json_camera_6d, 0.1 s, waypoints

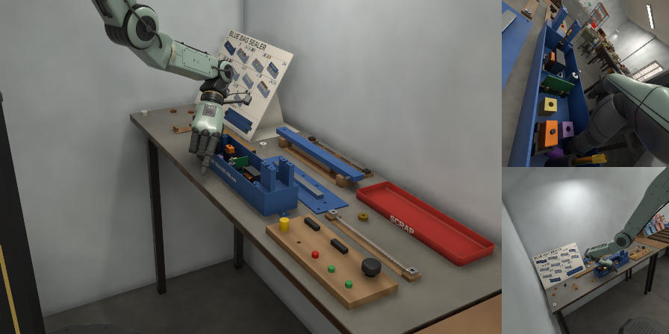R -122 -12 1492, -19 94 29, -4 28 -96, 76, tips 21 -8 148, 19 122 149, 8 52 89, -14 48 80. Base. Camera 671, 2 -90 -43
{"arm": {"position": [-0.122, -0.012, 1.492], "rotation": [0.981, 0.192, 0.011, -0.044, 0.284, -0.958], "gripper": 0.076, "thumb": [0.021, -0.008, 0.148], "index": [0.019, 0.122, 0.149], "middle": [0.008, 0.052, 0.089], "ring": [-0.014, 0.048, 0.080]}, "base": [0.000, 0.000, 0.000]}

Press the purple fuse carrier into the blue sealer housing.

{"arm": {"position": [-0.122, -0.012, 1.495], "rotation": [0.982, 0.189, 0.011, -0.045, 0.288, -0.957], "gripper": 0.080, "thumb": [0.020, -0.013, 0.148], "index": [0.019, 0.124, 0.149], "middle": [0.008, 0.052, 0.089], "ring": [-0.014, 0.049, 0.079]}, "base": [-0.001, 0.000, 0.000]}
